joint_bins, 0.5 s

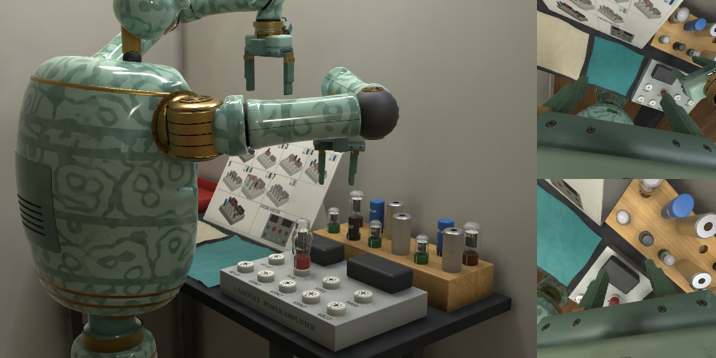R joints 102 37 -90 100 127 -103 42, 499 -141 220, 3 10 -99, 80 -60 -4, 56. L joints 135 15 -99 85 164 -116 116, 443 34 414, 1 0 -100, 14 -99 0, 110. Torso joints 318. Base. Camera -636 -1342 624, 60 76 -24, 79 -62 0

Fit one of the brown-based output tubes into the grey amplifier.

114 96 147 66 127 117 40 130 128 128 128 128 128 128 128 255 128 128 128 128
